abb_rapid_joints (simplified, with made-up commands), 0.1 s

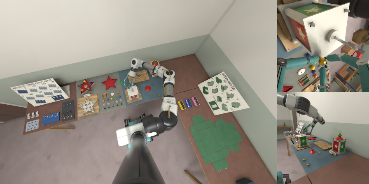R joints 77 33 -96 67 -51 85 73, 485 -25 176, -51 49 -70, -48 52 71, 23, tips 0 -17 199, 16 8 199, -16 9 199. Torso joints 423. Base. Camera 39 -23 1142, 34 -10 -93, -28 -96 0
MoveAbsJ [76.8,32.7,-96.5,67.0,-51.2,84.9,73.0], v10, fine, tool0;
g_MoveTo 22.6;
Set_thumb [0.0,-16.6,198.9];
Set_index [15.7,8.2,199.1];
Set_middle [-16.5,9.0,199.2];
Set_torso [423.2];
Set_base [0.0,0.0,0.0];

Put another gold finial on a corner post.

MoveAbsJ [76.8,32.7,-96.5,66.9,-51.1,84.9,73.0], v10, fine, tool0;
g_MoveTo 25.4;
Set_thumb [0.0,-19.3,198.9];
Set_index [16.9,9.5,199.1];
Set_middle [-16.5,9.1,199.2];
